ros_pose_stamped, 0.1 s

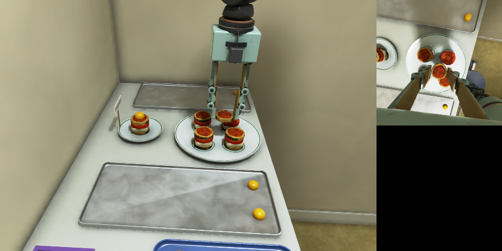R 527 -390 100, 1 2 -100, -100 -3 -1, 55. Camera 621 340 521, 2 -83 -55, -100 -4 3
pose: {position: {x: 0.5266, y: -0.3900, z: 0.0996}, orientation: {x: -0.716, y: 0.698, z: 0.002, w: 0.011}}
gripper: {position: 0.0547}

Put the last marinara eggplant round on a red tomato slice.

pose: {position: {x: 0.5050, y: -0.4259, z: 0.0970}, orientation: {x: -0.716, y: 0.698, z: 0.000, w: 0.000}}
gripper: {position: 0.0529}
